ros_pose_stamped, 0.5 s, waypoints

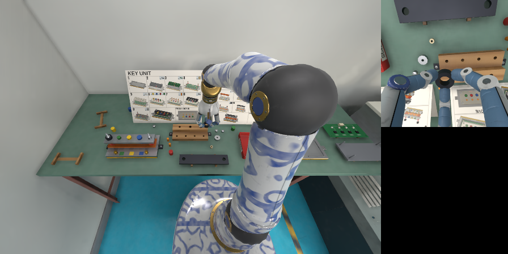R 449 73 159, 0 -1 -100, 57 82 -1, 23, tips 0 -20 146, 17 10 147, -16 10 146. Base. Camera 15 151 688, 61 0 -79, 0 -100 0
pose: {position: {x: 0.4494, y: 0.0735, z: 0.1593}, orientation: {x: 0.296, y: 0.955, z: -0.006, w: 0.001}}
gripper: {position: 0.0231}
thumb: {thumb_x: 0.0000, thumb_y: -0.0196, thumb_z: 0.1464}
index: {index_x: 0.0174, index_y: 0.0100, index_z: 0.1467}
middle: {middle_x: -0.0162, middle_y: 0.0099, middle_z: 0.1460}
base: {forward: 0.0000, left: 0.0000, turn_left: 0.000}

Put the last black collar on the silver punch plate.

pose: {position: {x: 0.4249, y: 0.2639, z: 0.1762}, orientation: {x: 0.262, y: 0.965, z: -0.002, w: 0.000}}
gripper: {position: 0.0085}
thumb: {thumb_x: 0.0000, thumb_y: -0.0098, thumb_z: 0.1423}
index: {index_x: 0.0041, index_y: 0.0021, index_z: 0.1396}
middle: {middle_x: -0.0035, middle_y: 0.0044, middle_z: 0.1400}
base: {forward: 0.0000, left: -0.0001, turn_left: 0.000}
